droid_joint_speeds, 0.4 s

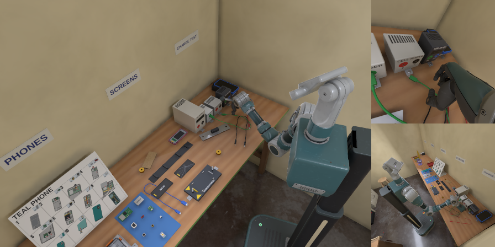R joints 10 14 33 100 -14 -84 42, 441 -516 46, 11 2 -99, 24 -97 0, 13, tips 17 27 106, 17 67 108, 7 44 74, -10 39 65, -21 39 58. Torso joints 718. Base. Camera 211 694 1226, 29 -63 -72, -93 -35 -7

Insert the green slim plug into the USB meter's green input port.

[-0.04, -0.01, 0.01, -0.10, 0.02, 0.14, 0.00, 0.86, 0.000, 0.000, 0.000, 0.000, 0.000, 0.000, 0.000, 0.000, 0.002, 0.000, 0.002, 0.001, -0.001, 0.000, 0.004, 0.000, 0.000, 0.000, 0.000]
